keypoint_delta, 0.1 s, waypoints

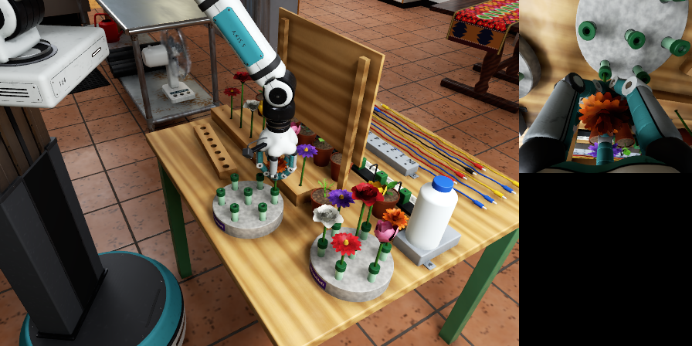R 50 636 813, 0 100 3, 20 -3 98, 3, tips 0 -11 143, 8 -3 144, 5 5 144, -7 8 144, -9 -4 144. Base. Camera 1578, 1 61 79, 100 -1 0

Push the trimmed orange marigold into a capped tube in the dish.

R500501500498500496500500505t500500500i501500500m499501500r501500500l499500500 B501500500
